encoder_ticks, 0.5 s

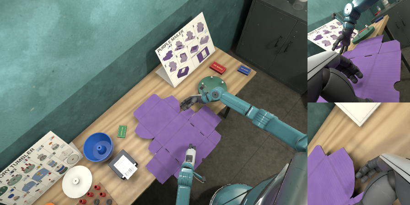R joints 59 18 -29 47 73 -52 71, 710 -147 852, 21 95 -22, 61 -30 -73, 63, tips 15 8 124, 21 86 126, 4 86 125. L joints 41 34 -55 107 48 -43 6, 479 25 814, 9 -32 -94, -62 73 -31, 46, tips 15 -17 124, 21 -78 125, 4 -78 125. Torso joints 263. Base. Camera 327 288 2067, 39 -24 -89, -69 -71 -11
2718,2252,1714,2579,2876,1452,2854,63,15,8,124,21,86,126,4,86,125,2519,2432,1427,3268,2596,1564,2114,46,15,-17,124,21,-78,125,4,-78,125,263,0,0,2048

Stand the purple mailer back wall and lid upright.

2712,2204,1690,2604,2820,1487,2925,63,15,8,124,21,85,126,4,85,125,2582,2436,1405,3247,2684,1533,2050,47,15,-16,124,21,-78,125,4,-77,125,263,0,0,2048
